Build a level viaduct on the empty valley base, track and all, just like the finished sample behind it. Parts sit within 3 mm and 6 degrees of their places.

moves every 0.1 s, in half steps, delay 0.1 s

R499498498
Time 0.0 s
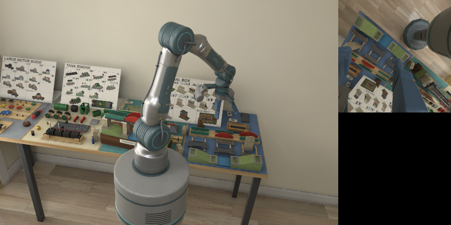C531 R573703570500600500403500476090e511586521

R499492498
R499482498
R498462500
R496442499
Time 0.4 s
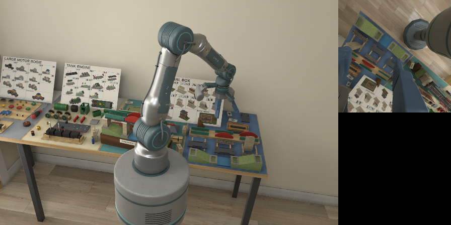C531 R573701570500600500403500476090e510586520

R492422506500498498500
R488406516500496498495
R476402529499492496500
R469406541499488496490
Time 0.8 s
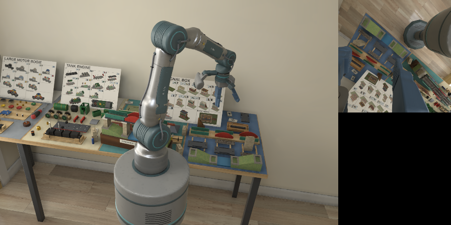C531 R572683573501600500403501474088e504585516

R460416555500486494500
R454428567500484492495
R446440576499482491500
R443450581499480491495
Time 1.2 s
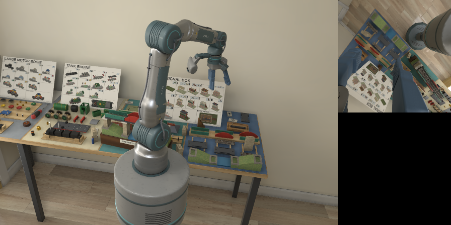C531 R563667586507600500407507464075e499584514

R441458583498480490500
R440462584498480490495
R439462583499480490500
R439462582499480490495
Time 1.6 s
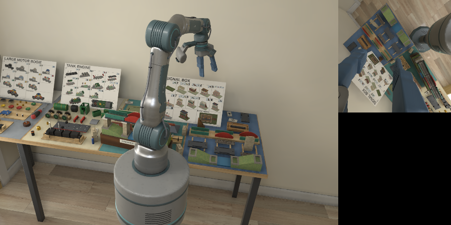C531 R551658604515599499414513450065e498584520

R440462583497480491500
R441462585497480490494
R440462585497480490500
R441460581498480490497
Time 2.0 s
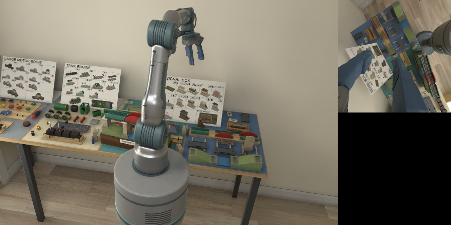C531 R538650623523597499424517438054e498587530

R448464571497482492500
R455470559496484493500
R469480543497488494500
R482488522
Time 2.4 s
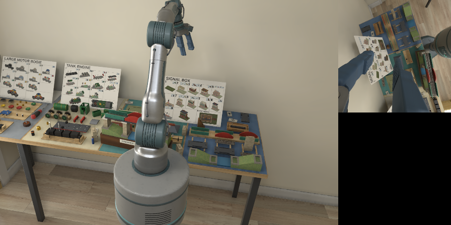C531 R528643638529596499433520428051e496591544

R492492506502498499500
R497494503
R495496504500498500500
hold
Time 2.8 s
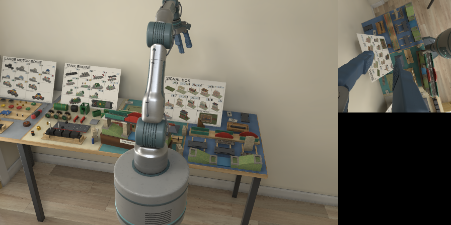C531 R526642640530595500435520427051e495592547

hold
hold
hold
hold
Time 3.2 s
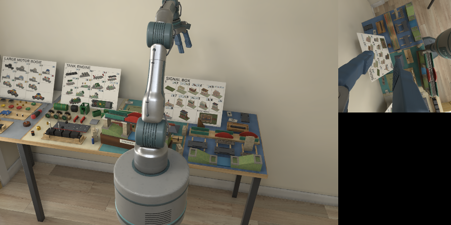C531 R526642641530595500435520427051e495593547

R497496497
R498494494
hold
hold
R497498497
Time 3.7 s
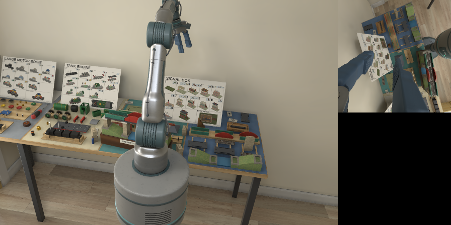C531 R526642640530595500435520427051e495592547

hold
R493500495
R486504493
R474514490501502502497
R455526486503504503497
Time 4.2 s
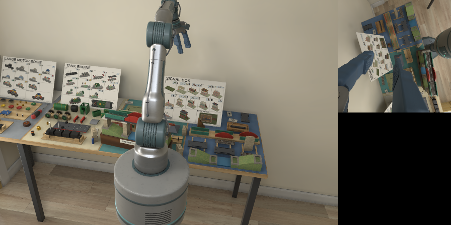C531 R524643640530595500435520427051e495592547

R436538483503506503500
R418546478502506506500
R410554475501506507500
R407558474501506507500
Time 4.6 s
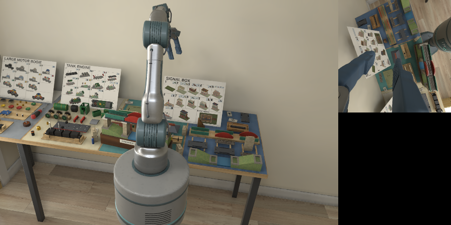C531 R510652637527596500431519430048e491590542

R405558473502508509500
R403558473503508509500
R404558473503508509497
R405558474501508507500
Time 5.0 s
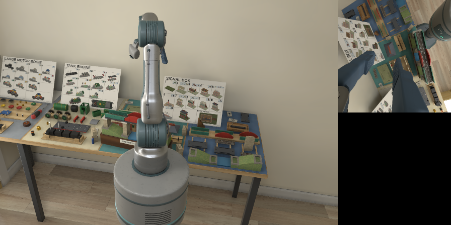C531 R490665632523597500427517434048e487589539

R406558474500508508497
R406560475502506510500
R407560475502506510500
R406558474501508508500
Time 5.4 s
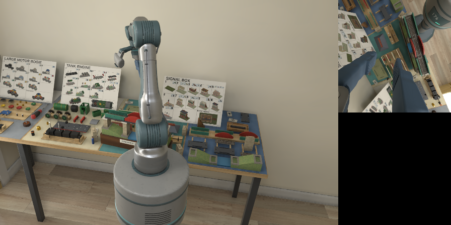C531 R470678627518598500422514439045e482589538

R406558475501508508500
R406558476501508508497
R407558476501508508500
R408558476503508510500
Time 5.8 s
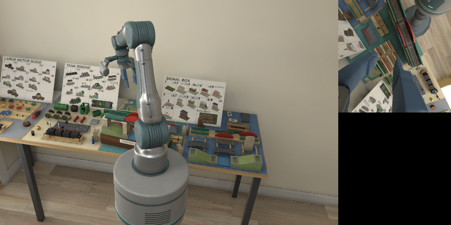C531 R449691622514599499418511444042e475591541

R407560475503508510500
R408558475501506508500
R407558477500506507500
R407558478502508508497
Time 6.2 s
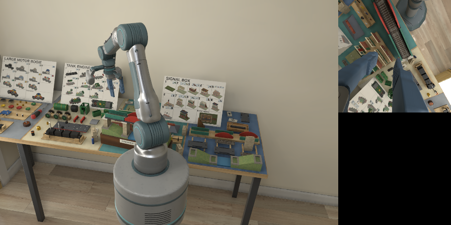C531 R429704617509600500415508448042e467594545

R408560477501508510500
R408560478501508510500
R412566480500506507500
R422574480501506507500
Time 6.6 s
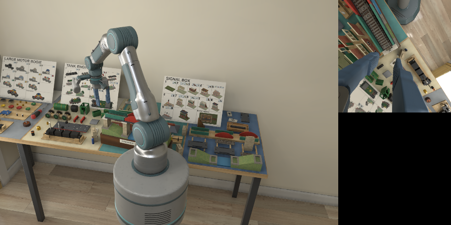C531 R409718613504600500411504454039e456600549

R436586484501506507500
R454594488501504507500
R470594492
R487582496
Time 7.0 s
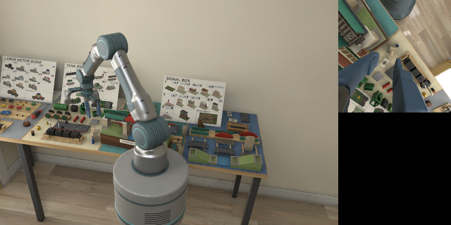C531 R397737610501600499410501457039e445609555

R496562500
R502534501
R503516499
R503506499
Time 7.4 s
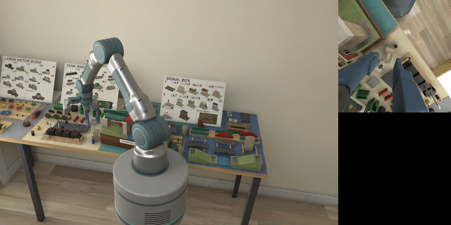C531 R395749610501600500410501457039e439616560

R503504499
R503502499
hold
hold
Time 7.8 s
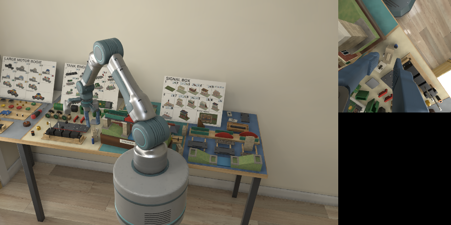C531 R395750610500600500410500457039e439617560

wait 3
R504498500
R506496501
R504496500
hold
hold
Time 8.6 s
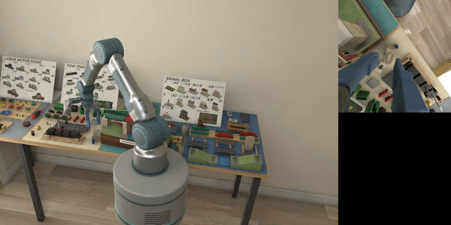C531 R396750610500600500410500457039e439617561

R502506501
R502516505
R501528507
R502538505
R504546502
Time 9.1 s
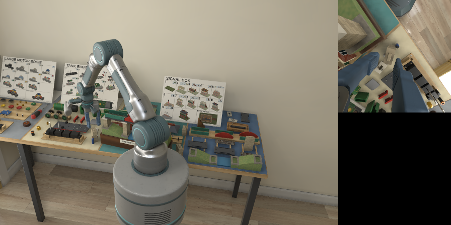C531 R395754611501600500410500457039e438619562

R504544500
R506532501
R506518501
R504508500
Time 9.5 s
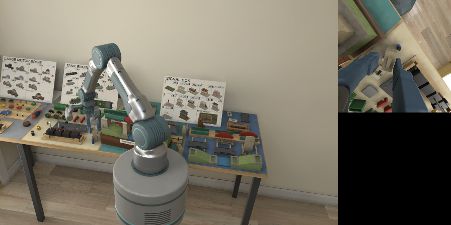C531 R396763612501600500410500457039e435625566

hold
hold
R503496499502498501461
hold
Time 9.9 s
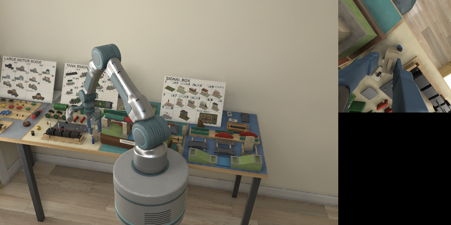C531 R396765612500600500410500457039e435626567

R503496499500500500500
hold
hold
hold
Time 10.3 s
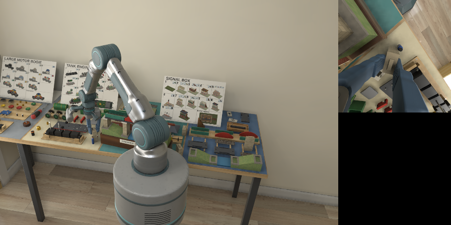C531 R396765612500600500410500456023e435626566

R502486496
R502472496
R502450496
R503430499
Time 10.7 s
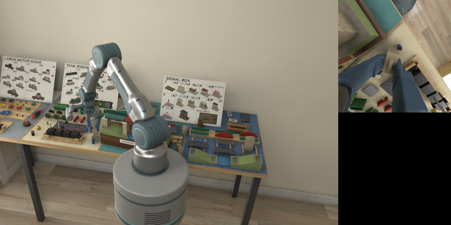C531 R396761612500600500410501456023e436624565

R503406499
R503390499
R501382498
R502380501
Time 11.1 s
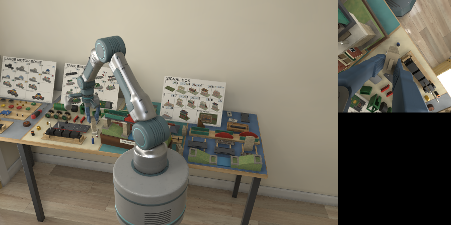C531 R396741612500600501410500456023e442614559

R505382504
R509386509
R522400528500502500500
R538420549500506500500
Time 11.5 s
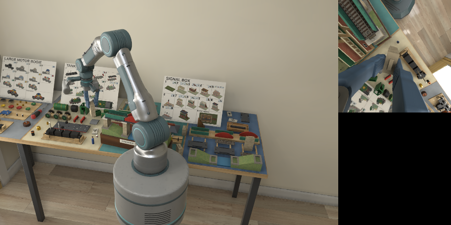C531 R397717613500600501410500456023e450604551

R554456572498508499500
R564486586498508499500
R569508591500508500500
R571516590503508499500
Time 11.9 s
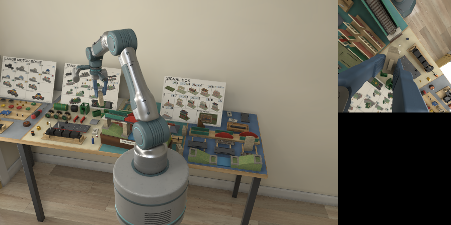C531 R409709630500600499408500461023e455604556

R572518589503508499500
R573520588503508499500
R578520582502510501500
R584520574502510501500
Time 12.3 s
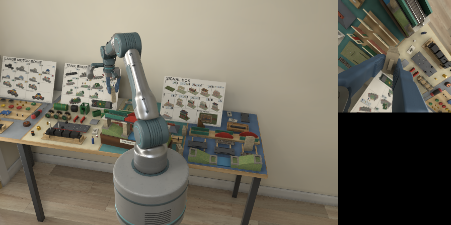C531 R424714649500600499406500467023e460611567

R593518564503508499500
R600518556502508499500
R606518544502508499500
R609516533500508500500
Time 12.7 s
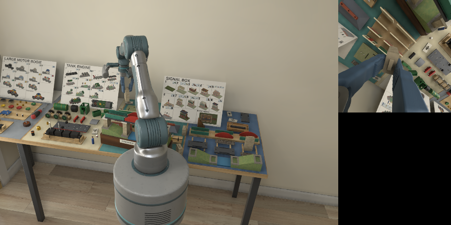C531 R444719662500600500404500473023e467616577

R611516519500508500500
R614514507500506498500
R616512496500506498500
R616510487500506498500
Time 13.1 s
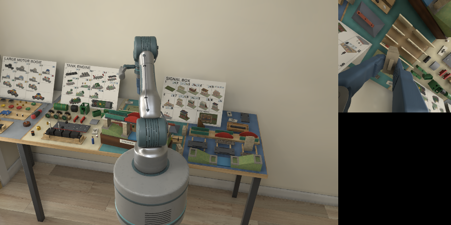C531 R468723666500600500403500478023e478618580

R614510483500506498500
R612510479500506498500
R612510478500506498500
R612510477500506498500
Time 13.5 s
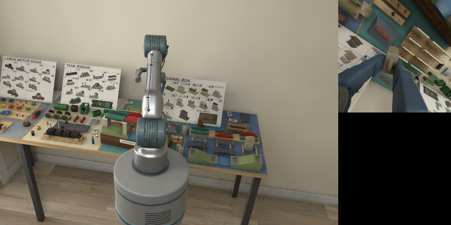C531 R492726663500600500402500482023e489615579

R613510478
R613512479500504500500
R612512479500506500500
R612512479500506498500
